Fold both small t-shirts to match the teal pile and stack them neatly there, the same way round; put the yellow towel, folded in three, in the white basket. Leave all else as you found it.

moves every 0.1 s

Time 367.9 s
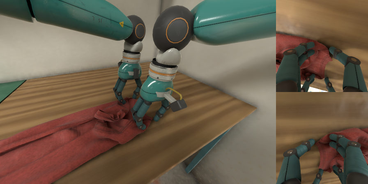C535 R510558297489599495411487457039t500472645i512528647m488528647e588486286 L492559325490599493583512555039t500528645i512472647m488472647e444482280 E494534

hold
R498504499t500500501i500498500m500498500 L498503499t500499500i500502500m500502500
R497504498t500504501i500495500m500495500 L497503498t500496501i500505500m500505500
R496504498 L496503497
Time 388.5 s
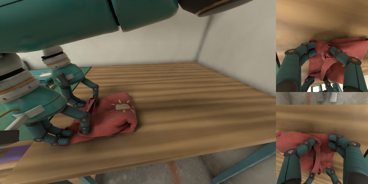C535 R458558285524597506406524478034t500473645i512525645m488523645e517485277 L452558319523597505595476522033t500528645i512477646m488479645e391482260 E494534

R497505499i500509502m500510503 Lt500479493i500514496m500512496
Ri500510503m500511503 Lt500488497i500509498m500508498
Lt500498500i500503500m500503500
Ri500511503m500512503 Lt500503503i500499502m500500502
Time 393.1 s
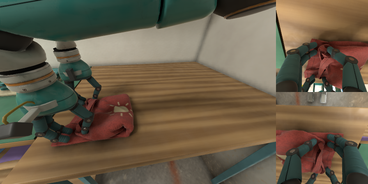C535 R459555285505600502403505477026t500478645i512521647m488521647e530485284 L453555319505600501597495522025t500522645i512480647m488480646e398478267 E494534

R504500501t500505500i500495500m500495500 L503501501t500496500i500505500m500505500
R503500500i500495500m500495500 L503501501t500496500i500505500m500505500
R503500500t500505500i500495500m500495500 L503500501t500496500i500505500m500505500
R503501501t500504500i500495500m500495500 L503500500t500496500i500505500m500505500
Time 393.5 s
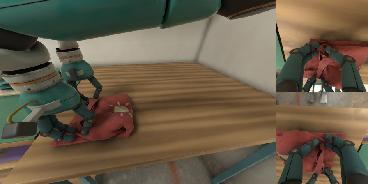C535 R460555285505600502403505477015t500483645i512515647m488515647e531485285 L455555319505600501597495522015t500517645i512485647m488485647e400478267 E494534

R503501501t500504500i500495500m500495500 L503500500t500496500i500505500m500505500
R503500501t500504500i500494500m500495500 L503501501t500496501i500505500m500505500
R504500501t500504500i500494500m500495500 L503500501t500496501i500506500m500505500
R503500501t500504500i500494500m500495500 L503500501t500495500i500506500m500505500
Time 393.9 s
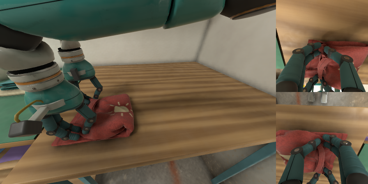C535 R462555285505600502403505477004t500488645i512509647m488510647e533485285 L456555319505600501597495522005t500513646i512491647m488490647e400479268 E494534

Rt500504500i500494500m500494500 Lt500494500i500506500m500506500
Rt500504501i500494500m500494500 L501501500t500494499i500506499m500506499
Rt500504500i500494499m500494499 Lt500494499i500507499m500507499
Rt500505500m500494499 Lt500498499m500508499
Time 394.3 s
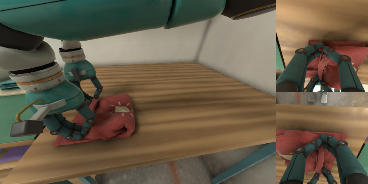C535 R462555285505600502403505477000t500492646i512503647m488504647e533485285 L456555320505600501597495522000t500511647i512494648m488492648e401479268 E494534

Rt500506500 Lm500505499
Lt500486494i500510495m500511495
Rt500507497i500495498m500494498 L500500500t500475487i500517491m500518490
Rt500517490i500486493m500485493 Lt500468481i500522486m500523486
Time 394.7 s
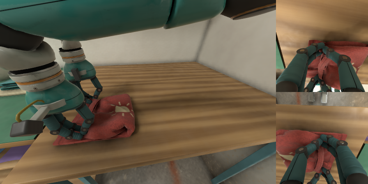C535 R462555285505600502403505477000t500495646i512503647m488504647e533485285 L456555319505600501597495522000t500507645i512503644m488494648e401479268 E494534

Rt500526483i500478488m500478488 Li500519488
Rt500526483i500477487m500479488 Lt500474483i500513492m500523487
Lt500474484i500512493
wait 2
L499500500
Rt500522485
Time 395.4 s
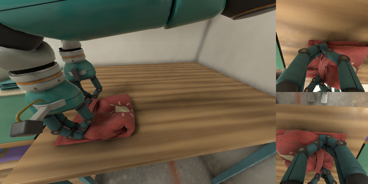C535 R462555285505600502403505477000t500499644i512499646m488498645e533485285 L456555320505600501597495522000t500506645i512505643m488493647e401479268 E494534

Rm500483490
L500500500
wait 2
R499498500 L499498500
R498497499 L498497500
R496495499 L497495500
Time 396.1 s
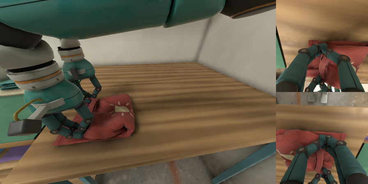C535 R462555285505600502403505477000t500499644i512499646m488497645e532485285 L455554319505600501597495522000t500506645i512505643m488493647e400478268 E494534

R495495499 L497495499
R493495498i500481489 L495495499
R493497498 L494497498
R492500498 L494499498
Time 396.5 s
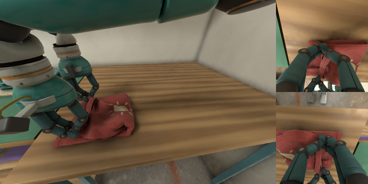C535 R459553285505600501403505477000t500500643i512498646m488497645e530484285 L453552319505600502597495522000t500506645i512505643m488493647e398477267 E494534

R492502498 L494502498
R493504498 L495504499
R495504499 L495504499
R496505499 L496504499
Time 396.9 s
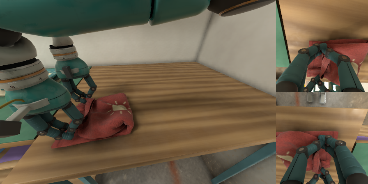C535 R456554284505600501403505477000t500500643i512498645m488497645e527485283 L451554318505600501597495522000t500506645i512505643m488493647e397477266 E494534

R497504499 L497504499
R498502499
hold
hold
Rt500495502i500506501m500507502
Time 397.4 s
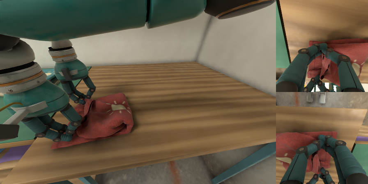C535 R455555283505600501403505477000t500500643i512498645m488497645e526485282 L451555318505600501597495522000t500506645i512505643m488493647e397478265 E494534

Rm500508502
Rt500495501i500506501
hold
Ri500502500
Rt500498500i500501500
hold
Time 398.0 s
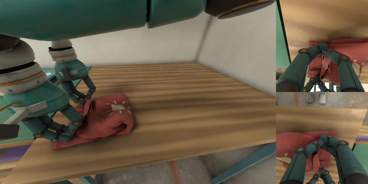C535 R455555283505600501403505477000t500498643i512503646m488501645e526485282 L451555318505600501597495522000t500506645i512505643m488493647e397478265 E494534

hold
R501499500t500497500 L501499501
R502497501 L502496501
R504493502499500501500 L504493501499500501500
R506490502499500502500t500497501m500505502 L505491502499500502500
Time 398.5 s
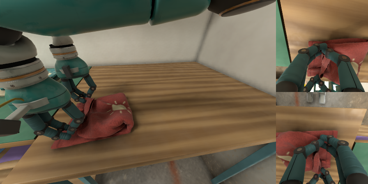C535 R456553284504600501403504477000t500497642i512503645m488500645e528484283 L452553319504600501597496522000t500506645i512505643m488493647e398477266 E494534

R508488503499500503500t500497501i500502501 L508488503500500503500
R509487504499500503500t500496501m500506502 L509486503500500503500
R510485503 L510485503499500503500
R511485503500500501500 L510485503
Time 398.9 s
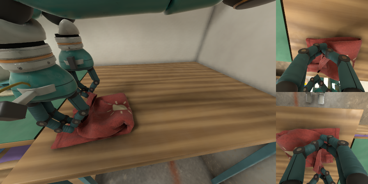C535 R460547285500600500403500477000t500496642i512503645m488500645e534482286 L455547320500600500597500522000t500506645i512505643m488493647e401474269 E494534

R511485503t500496501i500503501m500507502 L511485503
R511486503e511489506 L511485503
R511486503t500496501 L511486502
R512486503t500496501 L511486502
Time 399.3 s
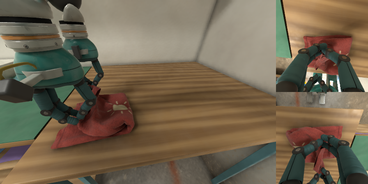C535 R465541287500600500403500477000t500493643i512505646m488506646e539478289 L460540321499600500597501523000t500506645i512505643m488493647e405471271 E494534

R511487503t500499500i500499500m500502501 L511487502
R510489502t500511495i500491496m500491496 L510489502
R508491502t500521489i500483491m500483491 L507491502
R506493501t500494501i500501500m500501500 L505494502
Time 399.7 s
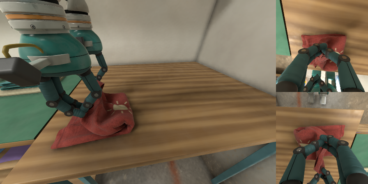C535 R469536287500600500403500477000t500498641i512502645m488503645e543476291 L464536322499600500597501522000t500506645i512505643m488493647e407469273 E494534

R503496501i500502501 L503496501
hold
Rm500501501
R500500500t500509497i500492497m500492497 L500500500
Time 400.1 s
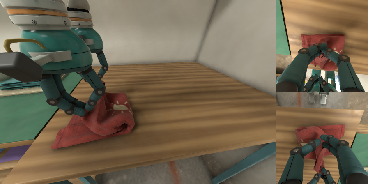C535 R470536288500600500403500477000t500489643i512504646m488506646e544475291 L464535322500600500597501522000t500506645i512505643m488493647e408469273 E494534

Rt500518491i500485492m500485492
R499501501t500513494i500491495m500491495
R497502502500502500500t500492501i500512501m500512501
R495502503500503500500t500474504i500528503m500526504
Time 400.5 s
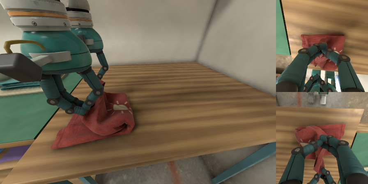C535 R469536288500600500402500479000t500492641i512504645m488505644e544475291 L464535322500600500597501522000t500506645i512505643m488493647e408469273 E494534

R495502503500504500500t500471504i500533502m500532503
R495502503500504500500t500475503i500526502m500526502
R495502503500504500500i500515500
R496501502
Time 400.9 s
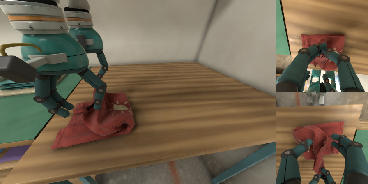C535 R467537289500600500401500485053t500464645i512534647m488534647e541476290 L464535322499600500597501522000t500506645i512505643m488493647e408469273 E494534

Rt500498500
hold
hold
Rt500501500i500499500m500500499
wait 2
R500502501500501500500
R500505501
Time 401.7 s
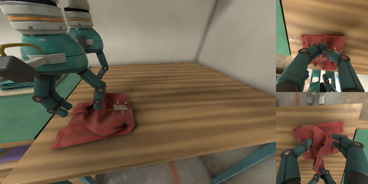C535 R466537290500600500401500485055t500463645i512535647m488535646e541476290 L464535322500600500597501522000t500506645i512505643m488493647e408469273 E494534

R500507501500501500500m500500501
R499509501500502500500
R499511501500503500500
R499513501500503500500
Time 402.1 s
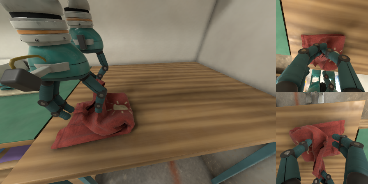C535 R466541290500600500401500488055t500463645i512535647m488535647e541478290 L464535322500600500597501522000t500506645i512505643m488493647e408469273 E494534

R498513502500503500500
R498513502500502500500
R499511502500502500500
R499510501500502500500
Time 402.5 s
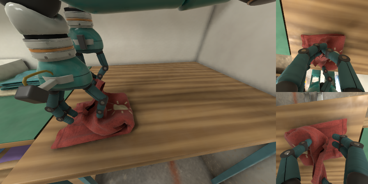C535 R466546291500600500400500492055t500463645i512535647m488535647e540481289 L464535322500600500597501522000t500506645i512505643m488493647e408469273 E494534

R499507501500502500500
R499505501
hold
R500501500
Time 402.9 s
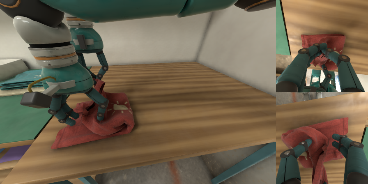C535 R465549291500600500400500493055t500464645i512535647m488535647e539483288 L464535322500600500597501522000t500506645i512505643m488493647e408469273 E494534

hold
hold
Rt500505500i500495500m500495500
hold
Rt500505500i500495500m500495500
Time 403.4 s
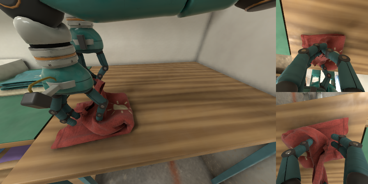C535 R465549291500600500400500493047t500467645i512531647m488532647e539483288 L464535322500600500597501522000t500506645i512505643m488493647e408469273 E494534

Rt500505500i500494500m500494500
Rt500505500i500494500m500494500
Rt500505500i500494500m500494500
Rt500505500i500494500m500494500
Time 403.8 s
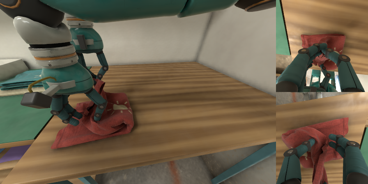C535 R465549291500600500400500493035t500473645i512525647m488525647e539483288 L464535322500600500597501522000t500506645i512505643m488493647e408469273 E494534

Rt500505500i500494500m500494500
Rt500505500i500494500m500494500
Rt500505500i500494500m500494500
Rt500505500i500494500m500494500
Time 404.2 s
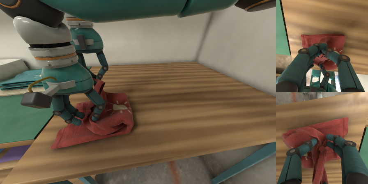C535 R465549291500600500400500493023t500479645i512518647m488519647e539483288 L464535322500600500597501522000t500506645i512505643m488493647e408469273 E494534

Rt500505500i500494500m500494500
Rt500505500i500494499m500494499
Rt500505500i500494499m500494499
Rt500505500i500494500m500494500
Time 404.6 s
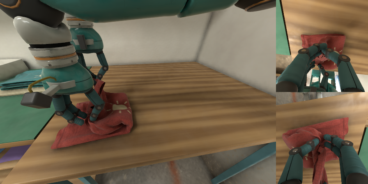C535 R465549291500600500400500493011t500484645i512511646m488512646e539483288 L464535322500600500597501522000t500506645i512505643m488493647e408469273 E494534

Rt500505500m500495500
Rt500505500i500495500m500495500
Rt500505500i500495500m500494500
Rt500505500i500495500m500494500
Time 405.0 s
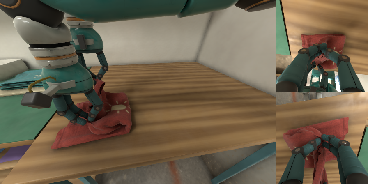C535 R465549291500600500400500493000t500489646i512506647m488507647e539483288 L464535322500600500597501522000t500506645i512505643m488493647e408469273 E494534

Rt500506500i500495500m500494500
Rt500506500i500495500m500494500
Rt500506500m500494499
Rt500506499i500499499m500496498
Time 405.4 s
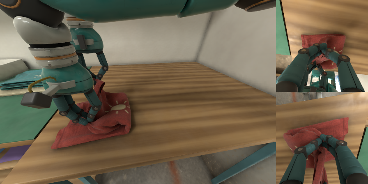C535 R465549291500600500400500493000t500492647i512502647m488505649e539483288 L464535322500600500597501522000t500506645i512505643m488493647e408469273 E494534

Rt500514494i500491496m500487494
Rt500523486i500483491m500479489
Rt500529481i500478488m500473485
hold
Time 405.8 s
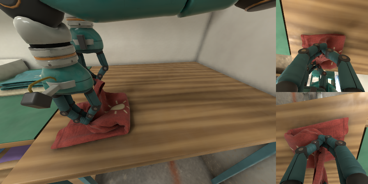C535 R465549291500600500400500493000t500496646i512497645m488505648e539483288 L464535322500600500597501522000t500506645i512505643m488493647e408469273 E494534

hold
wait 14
R502497500 L502498500
R505492500 L503496501
R507487501500499500500 L505493501
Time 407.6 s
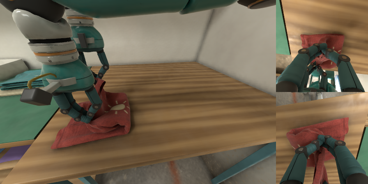C535 R467546291500600500400500493000t500496646i512497645m488505648e540482289 L465534322500600500597500523000t500506645i512505643m488493647e408468273 E494534

R509484501500498500500 L506492501
R512480501500498500500 L507490501
R514478501500498500500 L508489502
R514476502500498500500e514484505 L509487502
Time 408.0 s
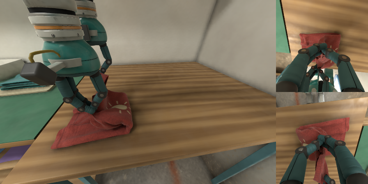C535 R472538292500600500401500490000t500496646i512497645m488505648e546478291 L468530323500600500597501523000t500506645i512505643m488493647e411466275 E494534

R514476502500498500500e514483505 L509487502
R514475502500498500500 L509487502
R514477501499498500500 L509489502
R512478501499498500500 L508488502
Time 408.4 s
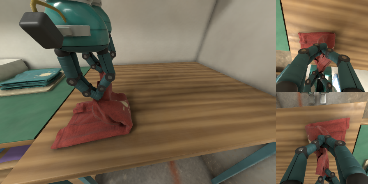C535 R478527293499600500401499487000t500496646i512497645m488505648e552471293 L472524323500600500597501522000t500506645i512505643m488493647e414464276 E494534

R510482501500498499500 L507491501
R508486501500498499500 L505493501
R505491501 L503495501
R503495501
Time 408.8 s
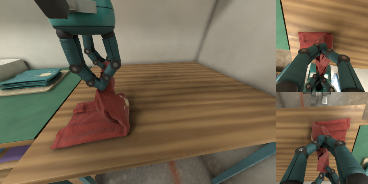C535 R481522293500600500401500485000t500496646i512497645m488505648e555468293 L474522324500600500597501522000t500506645i512505643m488493647e416462277 E494534

hold
L500500500
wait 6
R500494499 L500494500
R500486499500499500500 L500486500
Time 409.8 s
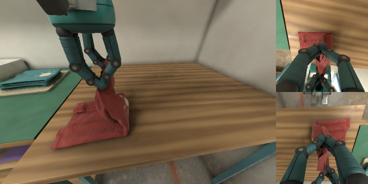C535 R481521293500600500401500485000t500496646i512497645m488505648e555467293 L474521324500600500597501522000t500506645i512505643m488493647e416462277 E494534

R500480498500498500500 L500479500
R500478498500498500500 L500477500500501500500
R500477498500498500500 L500478500
R499480498500498500500 L500481500500502500500
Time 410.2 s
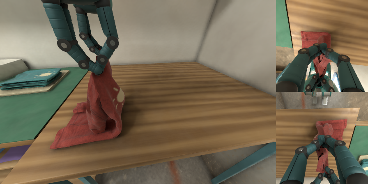C535 R481512292500600500402500482000t500496646i512497645m488505648e555463293 L474512324500600500598500522000t500506645i512505643m488493647e416457276 E494534

R497490497500498500500 L498490499
R493500497500498500500 L495500498
R486510496 L487510496
R480516495 L481516495
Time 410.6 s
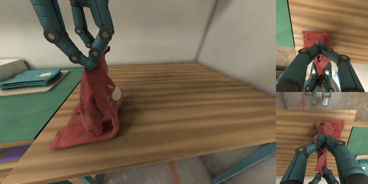C535 R477511291500600500402500479000t500496646i512497645m488505648e551462293 L472511323499600500598501520000t500506645i512505643m488493647e414456275 E494534

R479520495 L478520495
R480521496 L479521495
R482520496 L482520495
R484519496 L484519496
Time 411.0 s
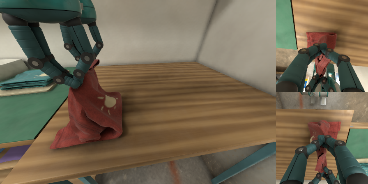C535 R469520289500600500402500480000t500496646i512497645m488505648e543466291 L463519321500600500598500520000t500506645i512505643m488493647e406461272 E494534

R484520496 L484520496
R484520496 L485520496
R486520496 L485520496
R486521496e487508495 L486521497
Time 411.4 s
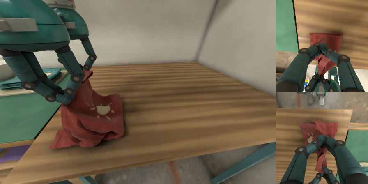C535 R462528287500600500402500480000t500496646i512497645m488505648e537471289 L456528319500600500598500520000t500506645i512505643m488493647e401465269 E494534

R486521497 L486522497
R487521497 L487521497
R489519498 L489519497e493505495
R491516498 L491516497
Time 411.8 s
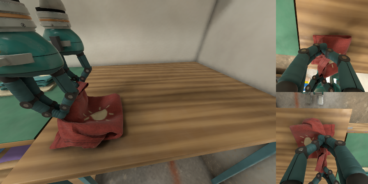C535 R457537286500600500402500480000t500496646i512497645m488505648e531475287 L451537318500600500598500520000t500506645i512505643m488493647e397468267 E494534

R493512498 L493512498
R495509499 L495509499
R497505500
L499502500
